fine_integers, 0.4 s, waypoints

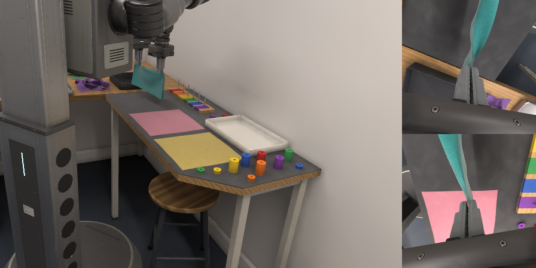R 540 -40 178, -1 0 -100, 92 -39 -1, 2. L 613 129 179, 1 0 -100, -92 40 0, 2. Base. Camera -811 -837 563, 85 35 -40, 42 -90 10
54031,-3980,17828,-26195,-17283,96,184,61303,12922,17858,-17223,26200,-5,185,0,0,0

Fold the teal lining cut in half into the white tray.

55234,-7630,17973,-24178,-19996,103,0,58742,10399,17965,-19951,24282,30,0,32,0,-12
